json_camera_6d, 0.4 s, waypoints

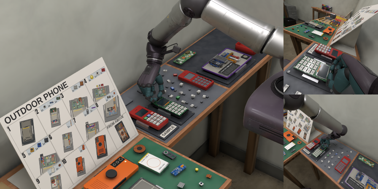R 59 22 1763, 29 89 36, -65 46 -60, 2, tips 17 34 106, 18 58 108, 6 43 68, -10 41 61, -21 40 55. Base. Camera 1071, -2 -81 -58
{"arm": {"position": [0.059, 0.022, 1.763], "rotation": [0.701, 0.060, -0.710, -0.651, 0.461, -0.603], "gripper": 0.002, "thumb": [0.017, 0.034, 0.106], "index": [0.018, 0.058, 0.108], "middle": [0.006, 0.043, 0.068], "ring": [-0.010, 0.041, 0.061], "little": [-0.021, 0.040, 0.055]}, "base": [0.000, 0.000, 0.000]}

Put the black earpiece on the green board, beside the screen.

{"arm": {"position": [0.058, 0.023, 1.765], "rotation": [0.702, 0.063, -0.710, -0.652, 0.459, -0.604], "gripper": 0.000, "thumb": [0.018, 0.035, 0.106], "index": [0.018, 0.057, 0.107], "middle": [0.006, 0.043, 0.069], "ring": [-0.010, 0.041, 0.061], "little": [-0.021, 0.040, 0.055]}, "base": [0.000, 0.000, 0.000]}
